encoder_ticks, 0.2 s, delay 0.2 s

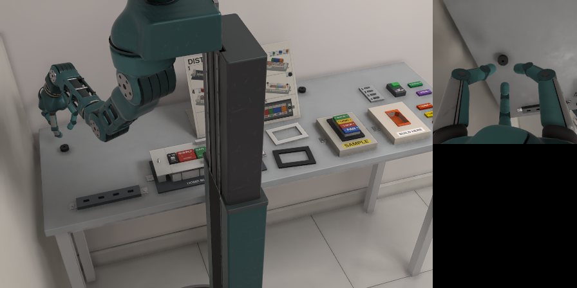R joints 67 36 68 15 -67 157, 320 -504 95, 0 0 -100, -70 71 0, 39, tips 0 -28 152, 24 14 153, -24 14 153. Torso joints 766. Base. Camera 197 968 1159, -21 -74 -64, -96 29 -2
2813,2461,2818,2221,1287,3833,39,0,-28,152,24,14,153,-24,14,153,766,0,0,2048

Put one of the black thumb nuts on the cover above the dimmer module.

2812,2457,2741,2231,1365,3810,39,0,-28,152,24,14,153,-24,14,153,766,0,0,2048
